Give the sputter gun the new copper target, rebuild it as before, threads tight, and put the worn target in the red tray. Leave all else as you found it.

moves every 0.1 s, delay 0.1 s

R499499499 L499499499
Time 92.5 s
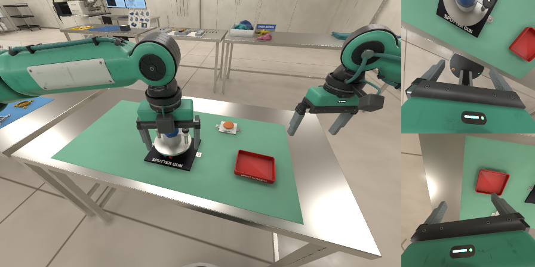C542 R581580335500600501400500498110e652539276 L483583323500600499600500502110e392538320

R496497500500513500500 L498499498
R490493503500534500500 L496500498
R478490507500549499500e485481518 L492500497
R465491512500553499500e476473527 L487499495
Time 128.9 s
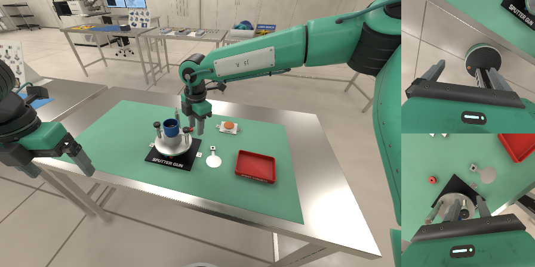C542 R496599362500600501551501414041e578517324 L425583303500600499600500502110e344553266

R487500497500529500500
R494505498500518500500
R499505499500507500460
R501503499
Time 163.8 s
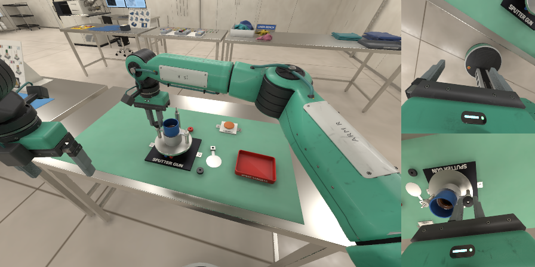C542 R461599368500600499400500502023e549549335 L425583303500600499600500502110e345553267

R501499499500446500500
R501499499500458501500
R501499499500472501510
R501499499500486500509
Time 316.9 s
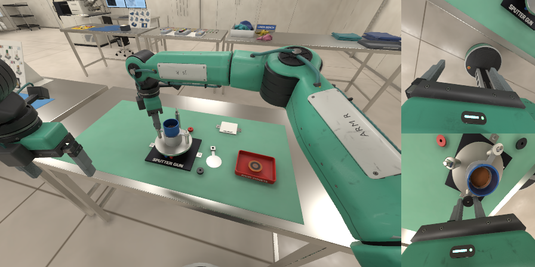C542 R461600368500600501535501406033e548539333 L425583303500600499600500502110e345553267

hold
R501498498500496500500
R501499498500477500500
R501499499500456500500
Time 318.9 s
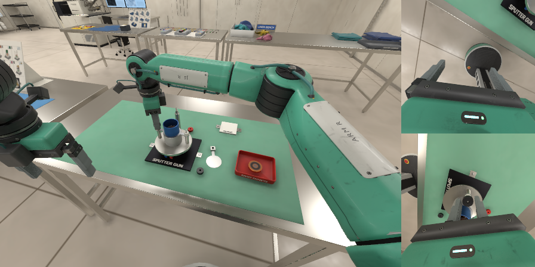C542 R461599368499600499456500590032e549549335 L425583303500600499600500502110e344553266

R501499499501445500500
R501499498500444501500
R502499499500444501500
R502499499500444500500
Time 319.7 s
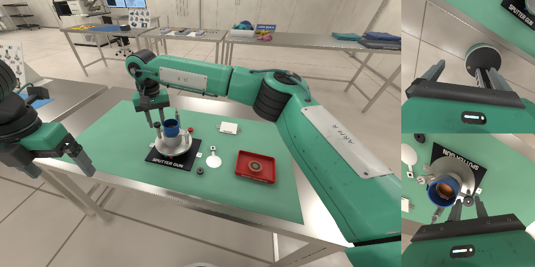C542 R461600368501600499411500455032e549552335 L425583303500600499600500502110e345553266

hold
R501499499500500500468
hold
hold
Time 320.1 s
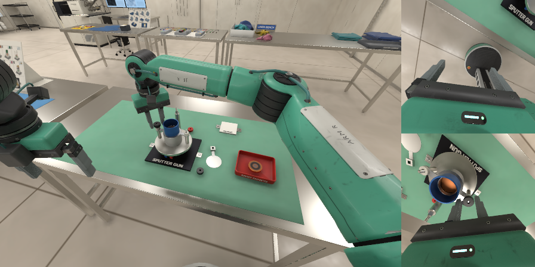C542 R462600368501600499413500451026e548552335 L425583303500600499600500502110e344553266

hold
hold
hold
R502499499501522500504
R502499499501544500500
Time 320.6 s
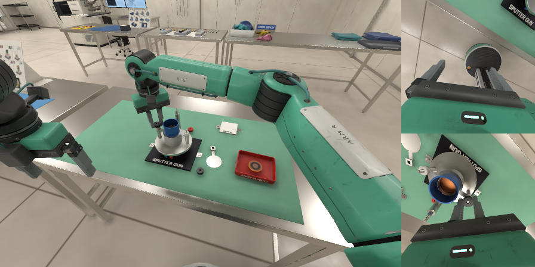C542 R461600368501600499413500451023e548552335 L425583303500600499600500502110e345553267

R502499499500554500500
R501499499500555500500
R501499499500555500500
R501499499500555499500
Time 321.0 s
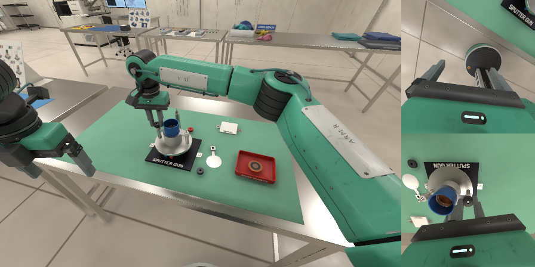C542 R461600368500600499404500529024e549551335 L425583303500600499600500502110e345553267

R501499499500555499500
R501499499500555499500
R501499499500554499500
R501499499500554499500
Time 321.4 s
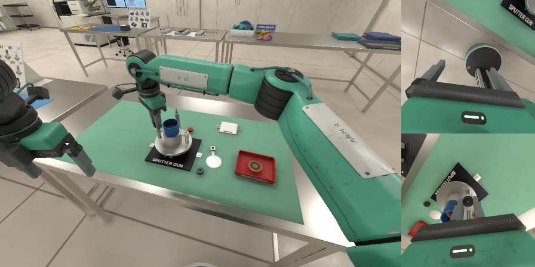C542 R461600368499600499446500584024e549550335 L425583303500600499600500502110e344553267

R501499499500554500500
R501499500500555500500
R501499500500555499500
R501499500500555499500
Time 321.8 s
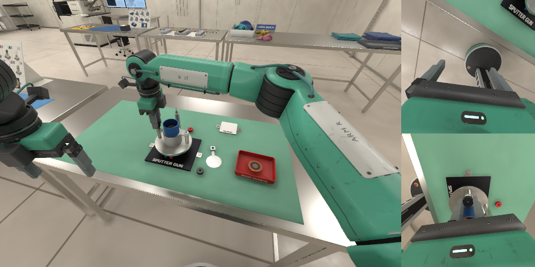C542 R461600368499600500532500595024e549548335 L425583303500600499600500502110e344553267

R501499500500555499500e499492497
R501499500500554500500
R501499500501554500500
R502499500500555499500
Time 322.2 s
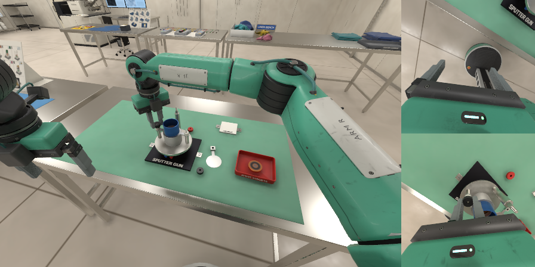C542 R461599368500600500590500544024e549544334 L425583303500600499600500502110e344553267

R502499500500555499500
R502499500501555499500
R502499500501554499500
R502499500500553499500
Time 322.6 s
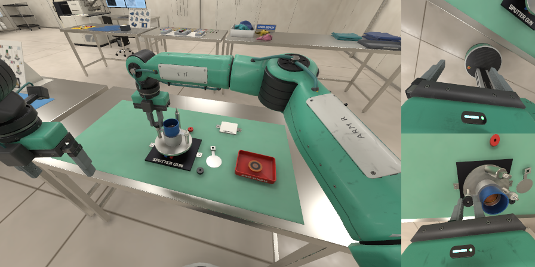C542 R461599368500600500594500465024e549542334 L425583303500600499600500502110e345553267

R502499500500549499500
R502499500500545499500
R502499500500543499500
R502499499500539499500
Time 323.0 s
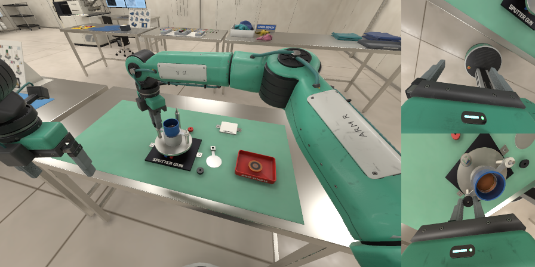C542 R461599368500600500551500414024e548539333 L425583303500600499600500502110e345553267

R501499499501525500500
R500499499501511500504
hold
hold
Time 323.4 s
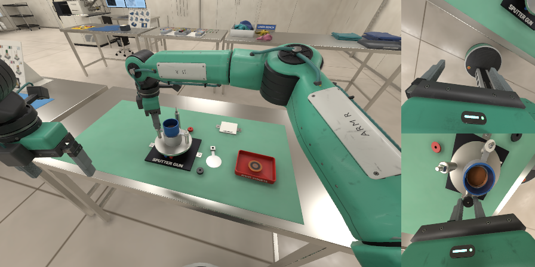C542 R461599368500600500524500403025e548538332 L425583303500600499600500502110e344553267

hold
hold
R501499499500500500510
R501499499500500500507
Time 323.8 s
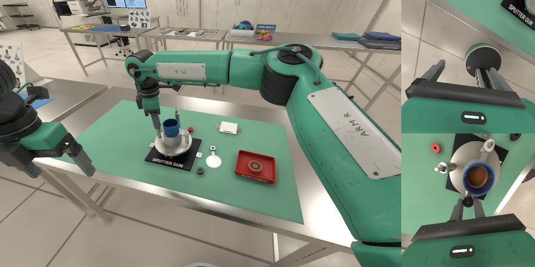C542 R462599368501600500523500403034e548538332 L425583303500600499600500502110e344553267

hold
hold
R501493499500489501500
R501483499500468501500
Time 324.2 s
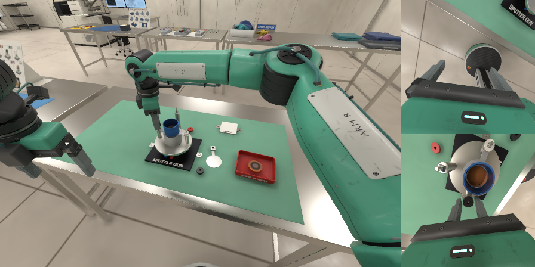C542 R461599368500600500529500404032e548538332 L425583303500600499600500502110e345553267

R505470496500453500508
R511459491500447500500
R522464483500447500500
R535481475500447501500
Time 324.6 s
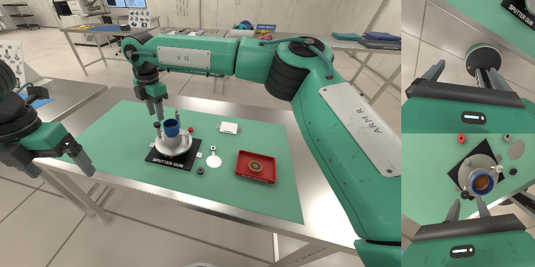C542 R464586366500600500580500440040e550535332 L425583303500600499600500502110e345553267

R542502470500447501500
R542517468500447500500
R539527469499447500500
R537532470499447500500
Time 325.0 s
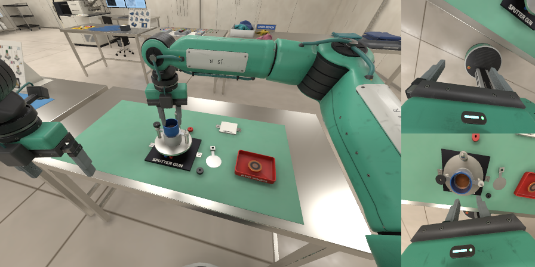C542 R482590352500600501597500523040e574538333 L425583303500600499600500502110e344553267

R535536472499447500500
R534539474500448500500e534526499
R531541476500448500500e530526498
R527543478499447500500e525529498
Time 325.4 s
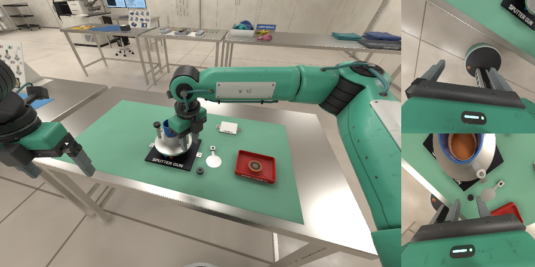C542 R496606341499600501554500584040e589549333 L425583303500600499600500502110e344553266

R521541483499452500500e520527498
R512535490500463500500
R506523495500477500500
R502510497500490500500
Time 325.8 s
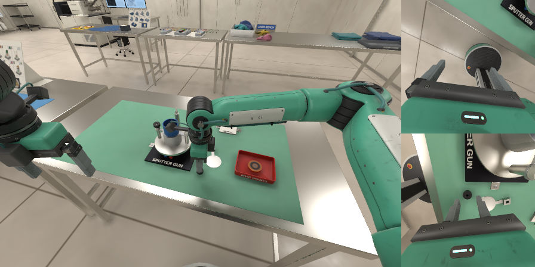C542 R501621337500600500504500600040e594557332 L425583303500600499600500502110e344553266

hold
R501499499500500500500
hold
hold
R500504499
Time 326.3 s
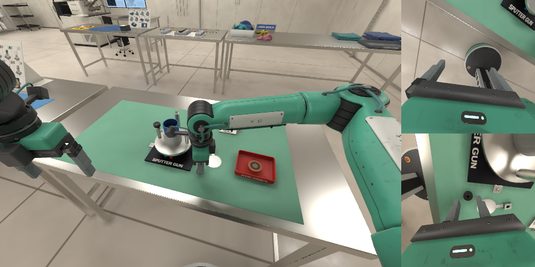C542 R502622337500600500500500600040e595558332 L425583303500600499600500502110e344553266

R499510499
R499513499
R500512500
R501509499
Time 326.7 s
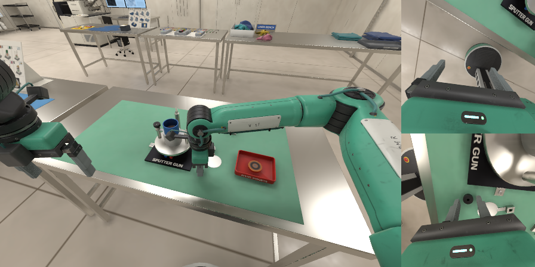C542 R501626337500600500500500600040e594561333 L425583303500600499600500502110e344553266

R501506499
R501503499
hold
hold
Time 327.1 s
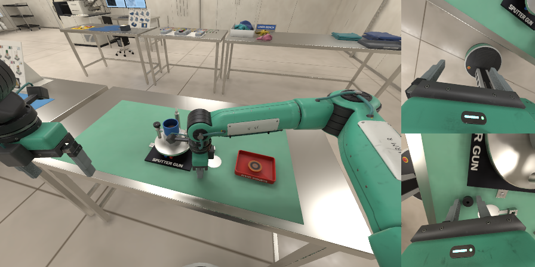C542 R501629337500600500500500600040e594562333 L425583303500600499600500502110e344553266

R501499499500500500460
hold
hold
hold
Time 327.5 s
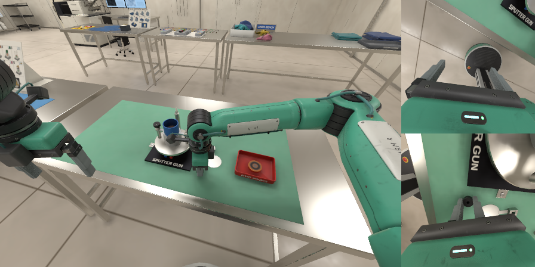C542 R501629337500600500500500600023e594562333 L425583303500600499600500502110e344553266

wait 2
R501491499500479501500
R500482500500459501500
R499472502500450500500
R497465506500450500500
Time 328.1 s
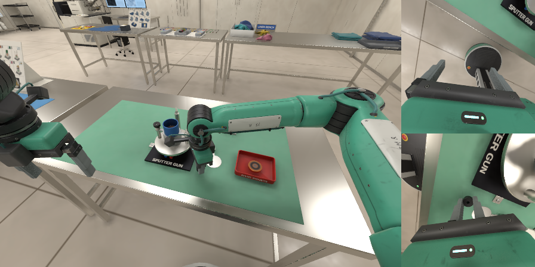C542 R501624337499600500462500593023e594561332 L425583303500600499600500502110e344553266

R494461512500449500500
R492461517500449500500e490481501
R489462521500449500500
R487464524500449501500
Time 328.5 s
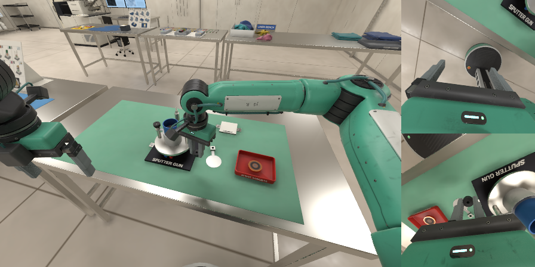C542 R497606344500600500406500534023e590551333 L425583303500600499600500502110e344553267

R486466527500449501500
R486469528500449500500
R487476526501449500500
R488485523501449501500
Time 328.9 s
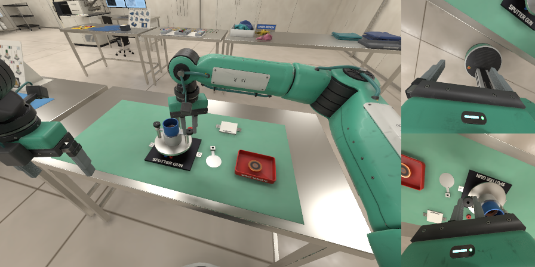C542 R491593356501600499408500461023e581548334 L425583303500600499600500502110e344553266

R493498515500450501500e487504503
R498509506500453500500e494507502
R500508501501470500500
R501503499501488500500
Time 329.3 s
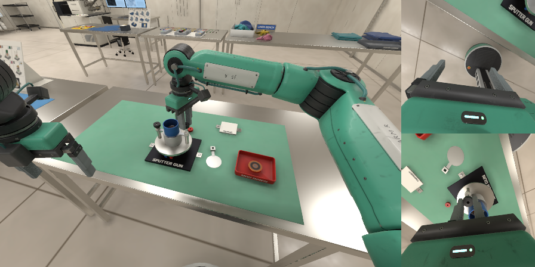C542 R489595360501600499446500416023e578550335 L425583303500600499600500502110e344553266

hold
hold
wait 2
R501500498
R501502498
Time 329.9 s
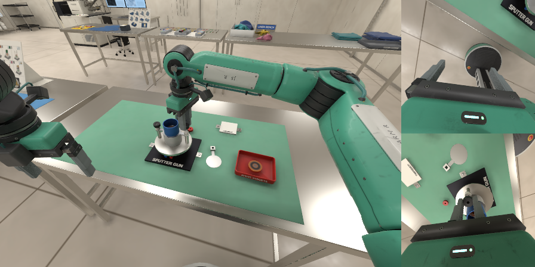C542 R489595360501600500449500414023e578551335 L425583303500600499600500502110e344553266

R501504499
R501504499
R501504499
R501504499
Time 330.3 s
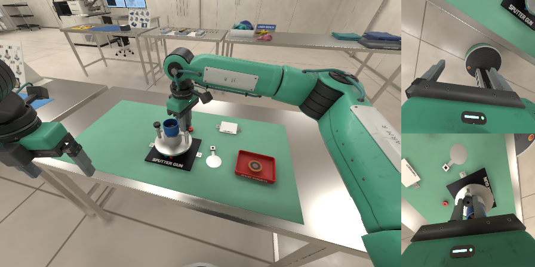C542 R489597360501600500449501414023e578552335 L425583303500600499600500502110e344553266

R501504499
R501503499
R501503499
hold
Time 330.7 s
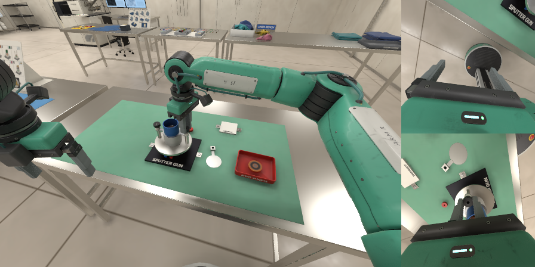C542 R489599360501600500449500414023e578553335 L425583303500600499600500502110e344553266

R501501498
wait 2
R501501498500523500500
R501501498500546500500
R501501498500557500500
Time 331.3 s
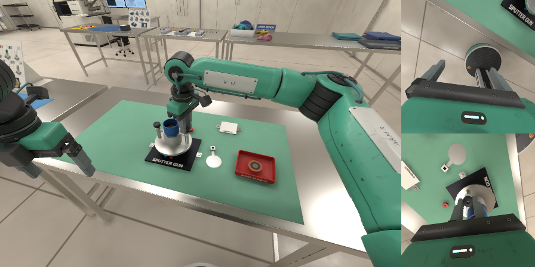C542 R489599360501600500432501427023e578552335 L425583303500600499600500502110e344553266

R501501498500558500500
R501501498500558500500
R501501498500557500500
R501501498500557500500e501494499
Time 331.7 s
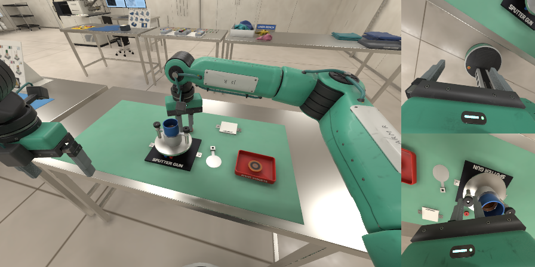C542 R489599360500600500400500491023e579551335 L425583303500600499600500502110e344553266

R501501498500558500500
R501501498500558500500
R501501498500558500500
R501501498500558499500
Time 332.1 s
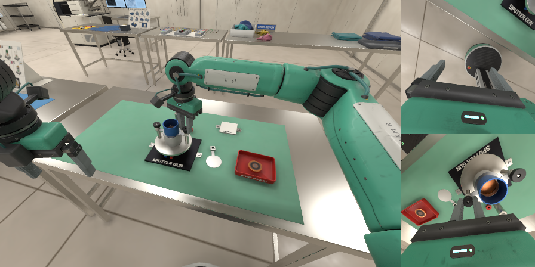C542 R489599360500600500426500568023e579549335 L425583303500600499600500502110e344553266

R501501498500558499500
R501501498500558500500
R501501498500557500500e498492499
R501501498500557499500
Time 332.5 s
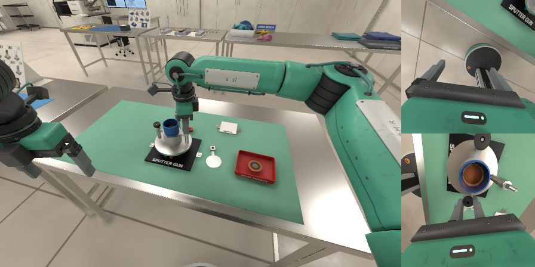C542 R489599360499600500501500600023e579546334 L425583303500600499600500502110e344553266

R501501498500558499500
R501501498500558500500
R501501498500558500500
R501501498499558499500
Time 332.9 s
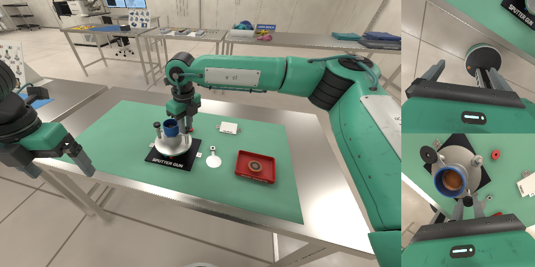C542 R489599360499600501581500558023e579542334 L425583303500600499600500502110e344553266

R501501498499558499500e496490498
R501501498500557499500
R501501498500557499500
R501501498500558499500
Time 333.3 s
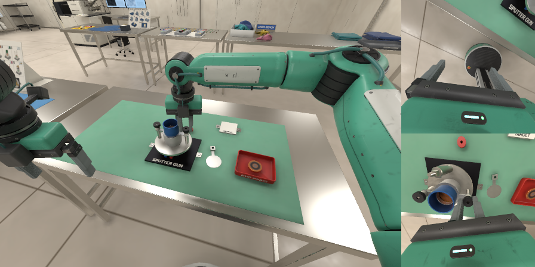C542 R489599360500600501599500489023e578538333 L425583303500600499600500502110e344553266

R501501498500558499500
R501501498499557499500
R501501498499556500500
R501501498499548500500
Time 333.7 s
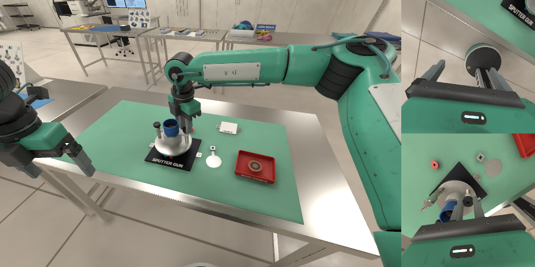C542 R489599360500600501559501419023e578534332 L425583303500600499600500502110e344553266

R501501498499537499510
R501501498500521499509
R501500499500508500500
hold
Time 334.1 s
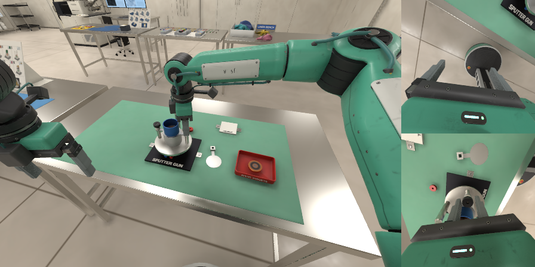C542 R489599360501600500509500400032e577531331 L425583303500600499600500502110e344553266

R502499499500496500500
R501499499500477500500
R501499499500457501500e501509503
R501499499500446501500
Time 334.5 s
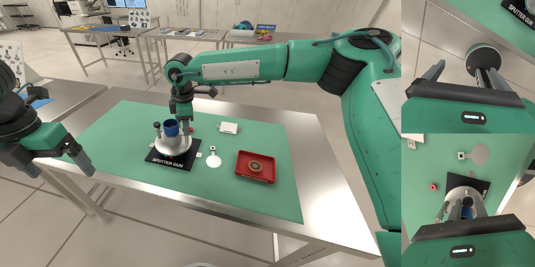C542 R489599360501600500521500402032e577532331 L425583303500600499600500502110e344553266

R501499499500444500500
R501499499500444500500
R501499499500444501500
R501499499500444501500
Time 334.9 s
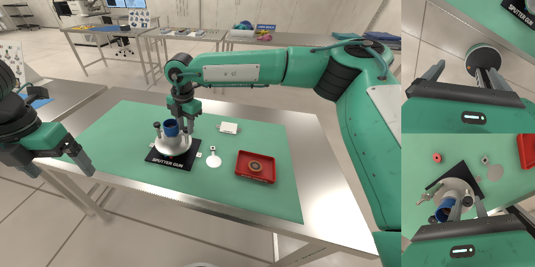C542 R489599360501600500585500447032e578536332 L425583303500600499600500502110e344553266

R501499499500444501500
R501499499500444500500e499507502
R501499499500445500500
R500499499500445501500
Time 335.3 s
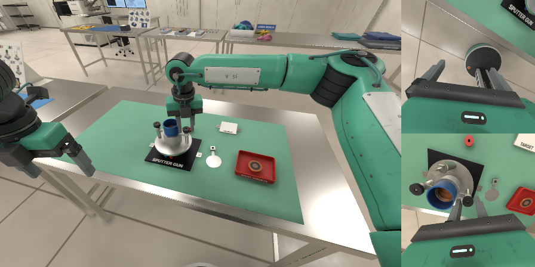C542 R489599360500600500597500526032e579541333 L425583303500600499600500502110e344553266

R501499499500444501500
R501499499500444501500
R501499499500444501500
R501499499501444501500
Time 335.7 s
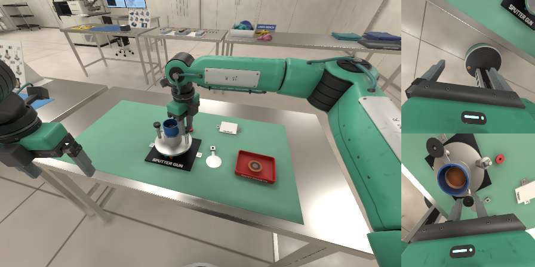C542 R489599360500600500538501592032e579546334 L425583303500600499600500502110e344553266

R501499499501444500500
R501499499500444500500e498505501
R501499499500444500500
R501499499500445500500
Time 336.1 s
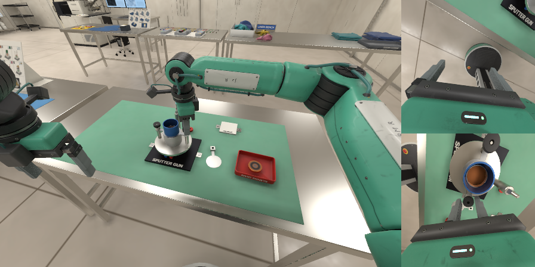C542 R489599360500600500468500595032e579548335 L425583303500600499600500502110e344553266

R501499499500445501500
R501499499499444501500
R502499499500447500500
R501499499500467500500
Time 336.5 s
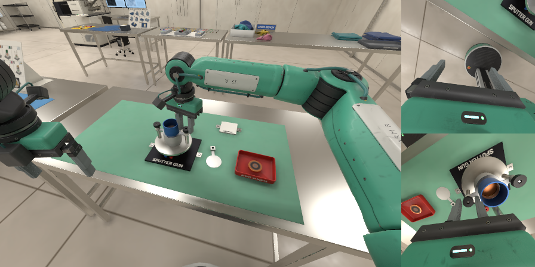C542 R489599360500600499409500542032e579550335 L425583303500600499600500502110e344553266

R500499498500488500500
R501499498500498500500
R501499499500500500468
hold
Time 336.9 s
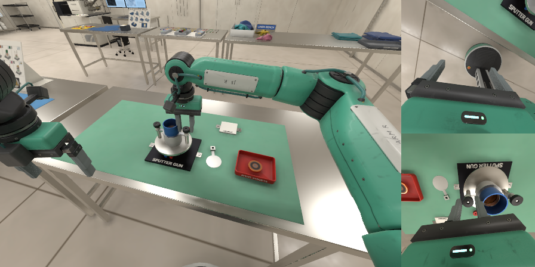C542 R489599360500600499401500513032e579551335 L425583303500600499600500502110e344553266

hold
hold
R501499499500504500500
R501499499500523500500
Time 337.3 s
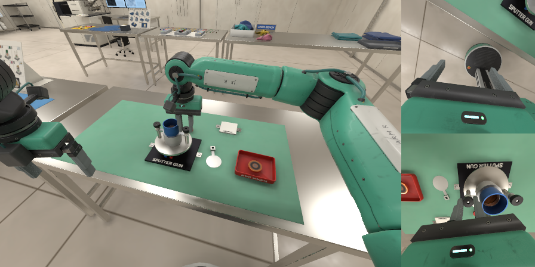C542 R489599360500600499401500514025e579551335 L425583303500600499600500502110e344553266

R501499499500544500500e500493499
R501499499500555500500
R501499499500557499500
R502499499500557499500
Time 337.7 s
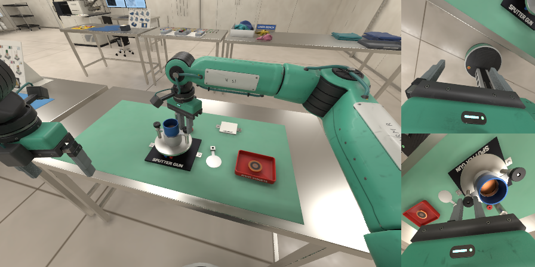C542 R489599360499600499436500577025e579548335 L425583303500600499600500502110e344553266

R502499499500557499500
R502499499500557499500
R502499499500557499500
R502499498500557499500
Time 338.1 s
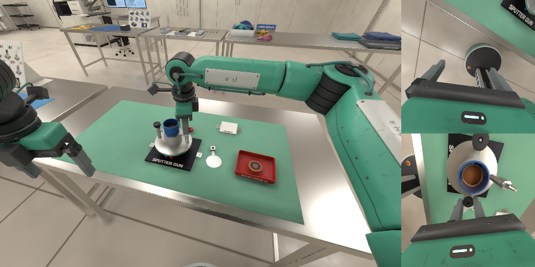C542 R489599360499600500503500600025e579547334 L425583303500600499600500502110e344553266

R502499498500557499500
R502499498499557499500e498490498
R502499498499557499500
R502499497500557499500
